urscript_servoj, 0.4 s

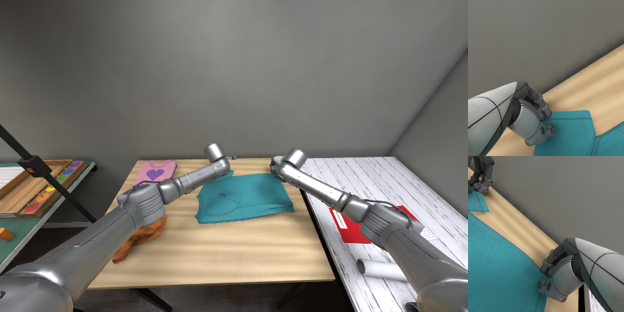R joints 41 37 -50 80 30 -55 43, 760 -239 16, 2 0 -100, 99 12 2, 14, tips 17 38 132, 24 67 134, 6 68 134, -11 66 131. L joints 57 14 -62 53 23 -58 67, 818 60 16, 2 1 -100, -99 -11 -2, 15, tips 16 -37 133, 25 -67 134, 6 -69 135, -12 -66 131. Torso joints 748. Base. Camera 141 -4 676, 76 -2 -65, -3 -100 0
servoj([0.7221, 0.6486, -0.8739, 1.3983, 0.5214, -0.9516, 0.7542]) # right
rq_move(221) # right
set_thumb([0.017, 0.038, 0.132]) # right
set_index([0.024, 0.067, 0.134]) # right
set_middle([0.006, 0.068, 0.134]) # right
set_ring([-0.011, 0.066, 0.131]) # right
servoj([1.0003, 0.2436, -1.0774, 0.9282, 0.3967, -1.0189, 1.1613]) # left
rq_move(218) # left
set_thumb([0.016, -0.037, 0.133]) # left
set_index([0.025, -0.067, 0.134]) # left
set_middle([0.006, -0.069, 0.135]) # left
set_ring([-0.012, -0.066, 0.131]) # left
set_torso([0.748])
set_base([0.000, 0.000, 0.0000])

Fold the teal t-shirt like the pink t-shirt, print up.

servoj([0.7050, 0.6601, -0.8703, 1.4277, 0.5101, -0.9582, 0.7650]) # right
rq_move(243) # right
set_thumb([0.016, 0.044, 0.132]) # right
set_index([0.024, 0.063, 0.134]) # right
set_middle([0.006, 0.065, 0.134]) # right
set_ring([-0.011, 0.064, 0.131]) # right
servoj([0.9920, 0.2674, -1.1016, 0.9820, 0.3981, -1.0403, 1.1926]) # left
rq_move(239) # left
set_thumb([0.016, -0.043, 0.131]) # left
set_index([0.024, -0.063, 0.133]) # left
set_middle([0.006, -0.066, 0.134]) # left
set_ring([-0.012, -0.064, 0.131]) # left
set_torso([0.747])
